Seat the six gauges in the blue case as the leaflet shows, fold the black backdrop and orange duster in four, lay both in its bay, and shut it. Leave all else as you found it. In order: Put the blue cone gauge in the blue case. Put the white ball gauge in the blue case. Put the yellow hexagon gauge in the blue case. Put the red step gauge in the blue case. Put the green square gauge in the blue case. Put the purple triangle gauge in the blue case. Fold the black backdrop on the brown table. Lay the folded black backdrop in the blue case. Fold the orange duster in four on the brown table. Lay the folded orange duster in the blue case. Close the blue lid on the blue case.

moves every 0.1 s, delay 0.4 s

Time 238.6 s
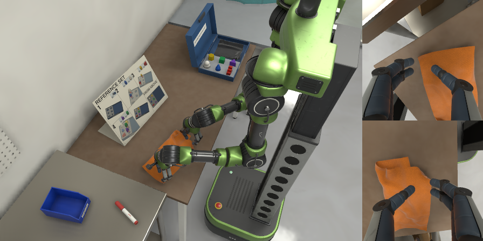C552 R509824474499600500586500449030t500476645i512523646m488523647e595776515 L474826425494599488447507584034t500526646i512475647m488475647e573777423

R501500501500496500500 L501501500
R501501501500491500500 L501503499
R502503502500485500500 L501507498
R503505503500479500500 L502509498
R503507504500475500500 L502512498
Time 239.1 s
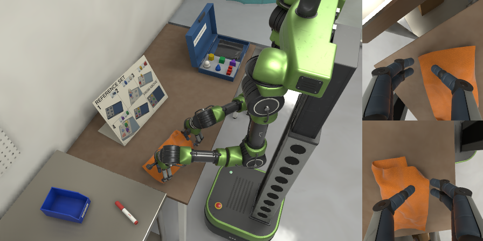C552 R510824473500600500586500449030t500476645i512523646m488523647e595776515 L474826425494599488447508584034t500526646i512475647m488475647e573777423

R503507504500474501500 L503513498
R502508504500477501500 L502512498
R502508503499482501500 L501510498
R502512502499488500500 L500509500
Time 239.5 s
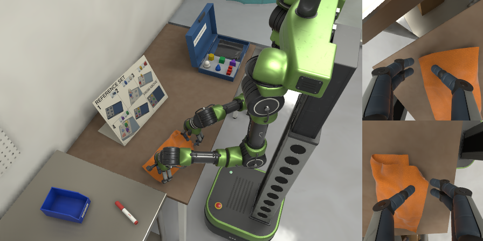C552 R510826474500600500595500470030t500476645i512523646m488523647e598776517 L474829424494599488447508584034t500526646i512475647m488475647e573777423

R501514501 L500509501
R501517500 L500510502
R501517500 L500510502
R502517500 L499509502
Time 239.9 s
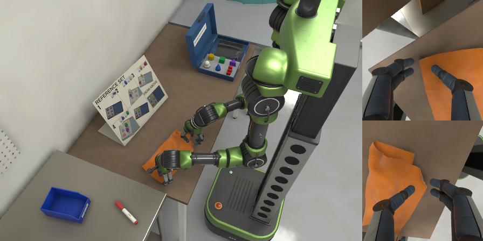C552 R511829475500600500600500493030t500476645i512523646m488523647e601777520 L474833424494599488447508584034t500526646i512475647m488475647e573777423

R502515500t500504500i500496500m500495500 L500508502t500495500i500504500m500505500
R502511501t500505500 Lt500494500i500505500m500506500
Rt500505500i500496500m500494500 Li500505500m500506500
Rt500505500i500495500m500494500 Lt500495500i500505500m500506500
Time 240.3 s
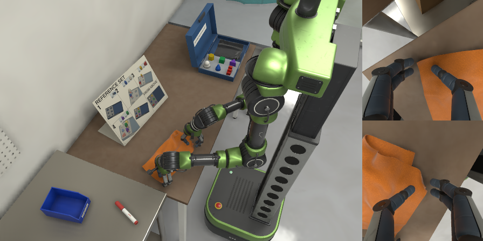C552 R511835475500600499600500495030t500476645i512523646m488523647e602777520 L474837424494599487447508584034t500526646i512475647m488475647e573777423

Rt500505500m500494500 L502502500t500495500i500505500m500506500
Rt500505500i500495500m500494500 Lt500495500i500505500m500506500
Rt500505500i500495500m500494500 Lt500496500i500505500m500506499
Rt500505500i500495500m500494500 Lt500496500i500505500m500506499
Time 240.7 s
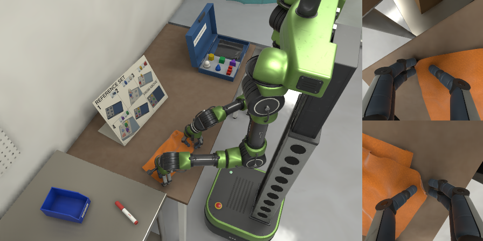C552 R511838475500600499600500495019t500481645i512518646m488517647e602777520 L474838425494599488447507584022t500520645i512480647m488481647e572777423

Rt500505500i500495500m500494500 Lt500496501i500505500m500506500
Rt500505500i500495500m500494500 Lt500496501i500505500m500505500
Rt500505500i500495500m500494499 Lt500496501i500505500m500505500
Rt500505500i500495500m500494499 Lt500495500i500505500m500506500
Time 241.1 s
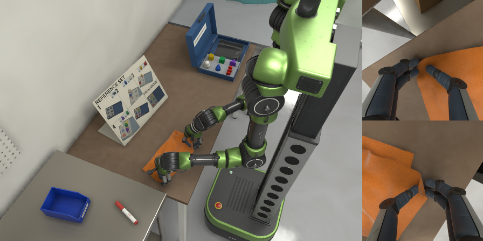C552 R511838475500600499600500495007t500487645i512513646m488510647e602777520 L474838425494599488447507584010t500514645i512486647m488488647e572777423

Rt500506500i500495500 Lt500495500i500505500m500506500
Rt500502499i500494499m500495499 Lt500495500i500505500m500507499
Ri500494499 Lt500495500i500505500m500507499
Rt500507497i500496498m500494498 Lt500499500i500506500
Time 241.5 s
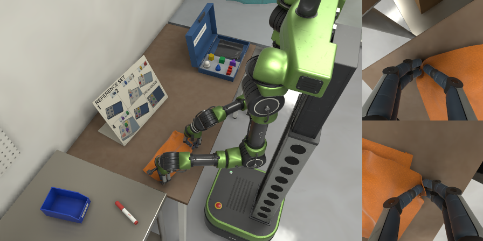C552 R511838475500600499600500495000t500492646i512508647m488505647e602777520 L474838425494599488447507584000t500509646i512491647m488492647e572777423

R500500500t500516493i500491496m500489495 Lt500493497i500506498m500507497
Rt500523488i500485492m500484491 Lt500485492i500512494m500514493
Rt500525486i500484491m500482490 Lt500477487i500517490m500519490
Lt500476487i500519490m500520490
hold
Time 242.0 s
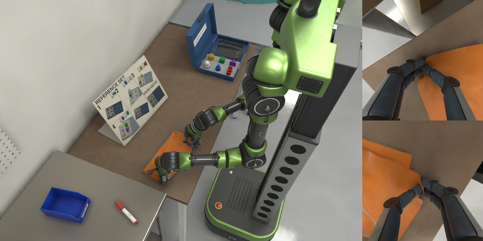C552 R511838475500600499600500495000t500492646i512505647m488504648e602777520 L474837425494599488447507584000t500507647i512495648m488495648e572777423

Lt500479488
hold
hold
R498493503 L499494503
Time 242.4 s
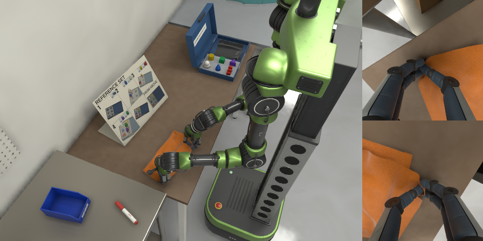C552 R511838475500600499600500495000t500494645i512504646m488503647e602777520 L474838425494599488447508584000t500503645i512495648m488496647e572777423

R495486506 L496487505
R491478509 L493478508500499500500
R488475512 L491474511t500482490i500517491m500516492
R484471517 L487470515502498499500t500488494i500512494m500511495
R479469521 L483468518503498499500t500490496i500510495m500509496
R476469524501500500500 L479468521504497499500
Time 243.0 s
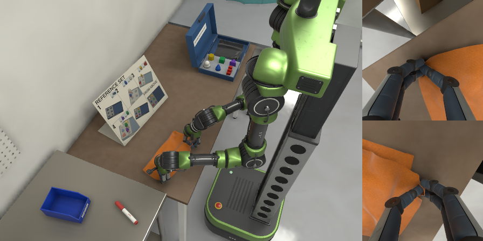C552 R510835476500600499600500495000t500494645i512504646m488503647e601777520 L473835426494599487447508584000t500503645i512495648m488498647e571777423

R474470526 L478469522505497499500
R473472527 L478472523505497498500
R473475528500501500500 L478475523505497498500
R473479528500502500500 L478479524505497498500
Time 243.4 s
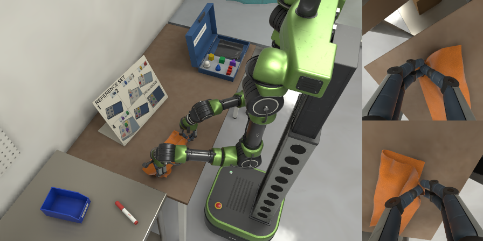C552 R503825482500600499600500495000t500494645i512504646m488503647e598776519 L468825431496599489445506583000t500503645i512497647m488497647e565777422

R473483527 L478482523505497498500
R477486524501502501500 L481486521504498499500
R482489519501502501500 L484489516503498499500
R490493512 L491493510
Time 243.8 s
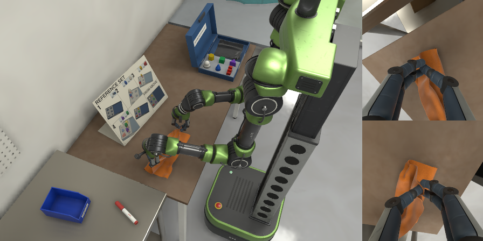C552 R494816491500600500600500494000t500494645i512504646m488503647e591775518 L460816439498600495442503581000t500503645i512497647m488497647e554777423

L497496505
hold
R501499500
hold
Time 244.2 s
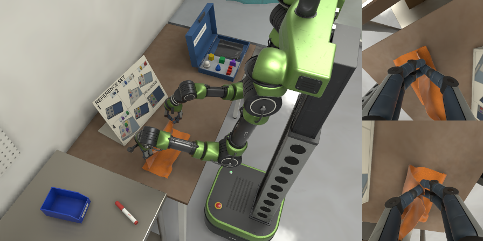C552 R486812499500600500600500492000t500494645i512504646m488503647e585774518 L453812446500600499440500580000t500503645i512497647m488497647e547775424

hold
R502501500499500500500 L502500499
R506504498 L507503497
R512509495 L513508493
